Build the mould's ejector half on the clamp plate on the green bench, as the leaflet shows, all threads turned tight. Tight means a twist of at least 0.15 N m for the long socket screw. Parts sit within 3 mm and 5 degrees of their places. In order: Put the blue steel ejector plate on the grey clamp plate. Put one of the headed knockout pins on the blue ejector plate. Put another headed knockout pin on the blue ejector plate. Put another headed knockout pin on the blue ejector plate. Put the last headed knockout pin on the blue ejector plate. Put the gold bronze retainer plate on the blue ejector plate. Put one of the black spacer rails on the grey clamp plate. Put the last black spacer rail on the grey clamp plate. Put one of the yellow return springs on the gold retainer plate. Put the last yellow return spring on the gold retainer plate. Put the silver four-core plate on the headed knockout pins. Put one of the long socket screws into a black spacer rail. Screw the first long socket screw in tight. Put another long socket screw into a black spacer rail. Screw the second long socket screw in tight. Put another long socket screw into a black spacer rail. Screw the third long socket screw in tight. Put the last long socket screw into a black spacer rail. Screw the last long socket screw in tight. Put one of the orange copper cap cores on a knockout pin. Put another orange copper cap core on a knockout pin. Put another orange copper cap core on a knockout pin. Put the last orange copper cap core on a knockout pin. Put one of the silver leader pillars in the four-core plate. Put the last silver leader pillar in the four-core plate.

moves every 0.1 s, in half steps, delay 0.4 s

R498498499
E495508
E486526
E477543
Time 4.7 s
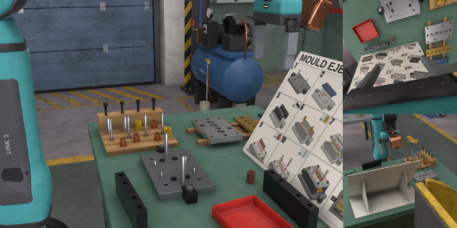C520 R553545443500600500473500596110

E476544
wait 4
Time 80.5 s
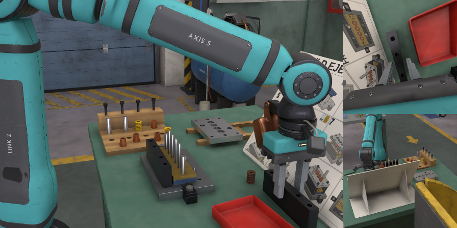C520 R557603406500600500404500471035

hold
hold
hold
R498486499
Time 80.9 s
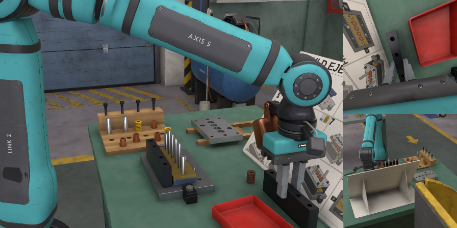C520 R557603406500600500404500471020

R498470501
R494446505
R484426512
R461418532
R434430551
R414450568
R406468576
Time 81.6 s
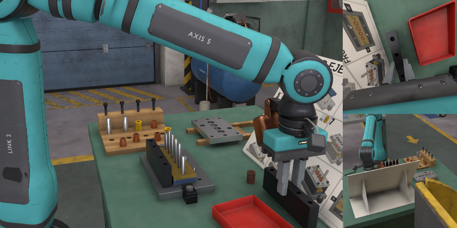C520 R557601406499600500404500471020

R403478579
R401480578
R401480578
R401482578
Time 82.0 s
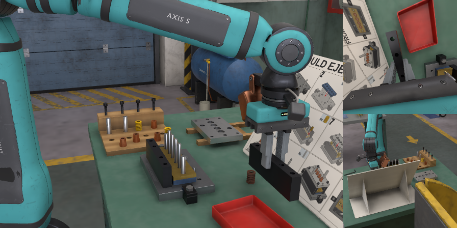C520 R549590412500600500404500471020

R403484577
R409486573
R421494562
R437504548
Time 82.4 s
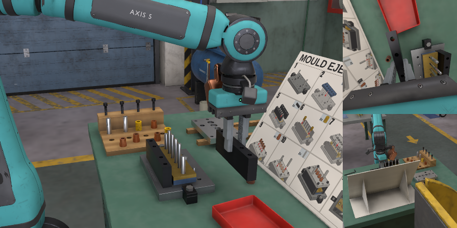C520 R530587427500600500404500471020

R460512529
R481512515
R493506504
hold
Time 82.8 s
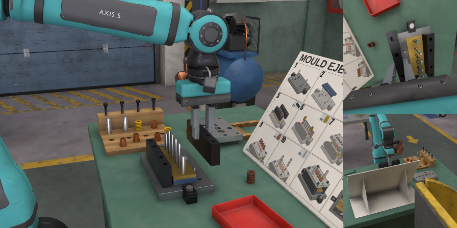C520 R514586440500600500404500471020

R498494499
hold
hold
hold
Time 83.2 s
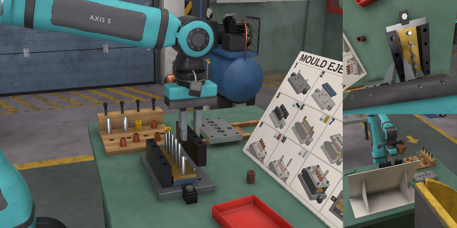C520 R510589444500600500404500471020

hold
R498494499
R500498500
R500502500
R500504500
R498504499
R496504499
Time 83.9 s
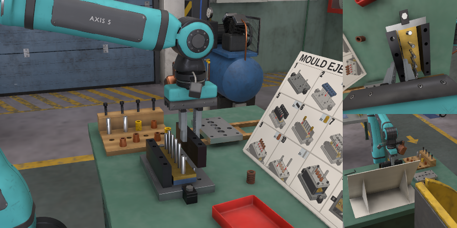C520 R509590444500600500404500471020

R496504499
R498506499
R498506499
R498506499
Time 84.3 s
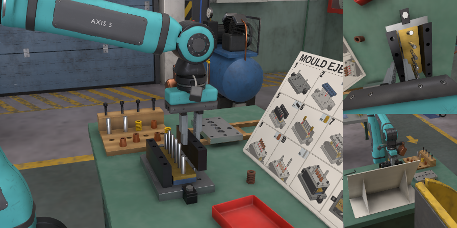C520 R510592444500600500404500471020

R498504499
R498504499
R498506499
R498506499
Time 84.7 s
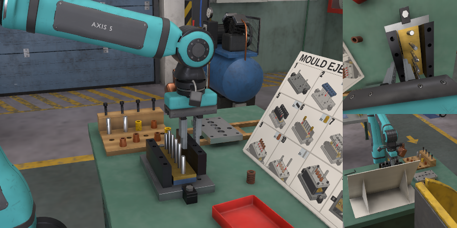C520 R510595444500600500404500471020

R498506499
R498504501
R498504501
R500502500
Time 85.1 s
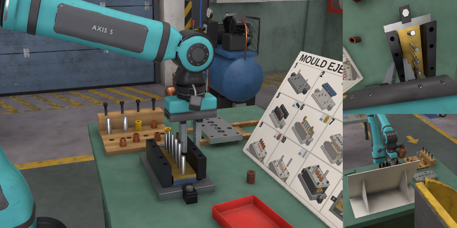C520 R510597444500600500404500471020

R500502500
hold
hold
R500504500500500500510
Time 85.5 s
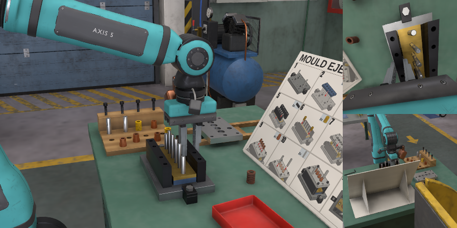C520 R509599444500600500404500471020

R500500500500500500508
R498498499
hold
hold
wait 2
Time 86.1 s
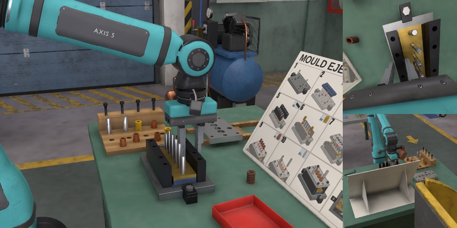C520 R510599444500600500404500471028

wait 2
R498484499
R498466501
R496436505
R493416517
R487414542500506500500
